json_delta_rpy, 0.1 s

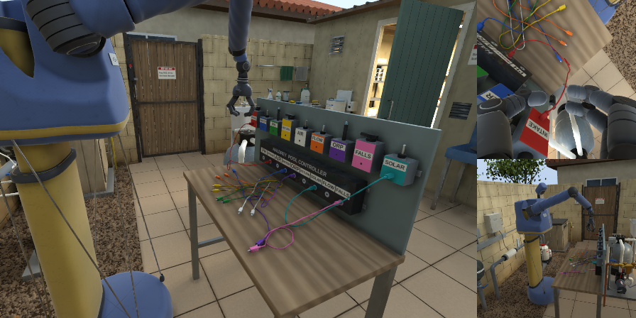R 744 208 330, 1 5 -100, -74 67 3, 31, tips 0 -27 159, 15 26 160, -15 26 160. Base. Camera 278 -1074 550, 31 89 -33, 94 -33 2

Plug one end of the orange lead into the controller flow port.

{"arm": {"position": {"x": -12.7, "y": -10.4, "z": 2.5}, "rotation": {"roll": 0.1, "pitch": 0.2, "yaw": 8.0}}}
